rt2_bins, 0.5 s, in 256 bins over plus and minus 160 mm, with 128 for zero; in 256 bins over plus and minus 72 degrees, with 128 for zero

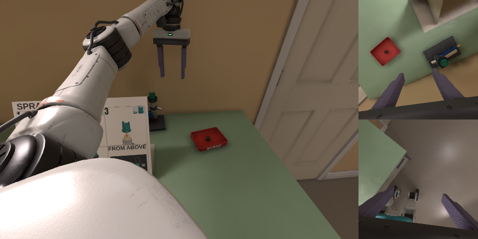R 410 -160 340, 0 0 -100, 0 -100 0, 128. L 465 614 277, 0 0 -100, -69 73 0, 75. Base. Head 55 36. Camera 120 72 513, 46 66 -59, 82 -57 0

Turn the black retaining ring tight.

1 128 128 128 128 128 128 0 128 128 128 128 128 128 106 128 128 128 128 128
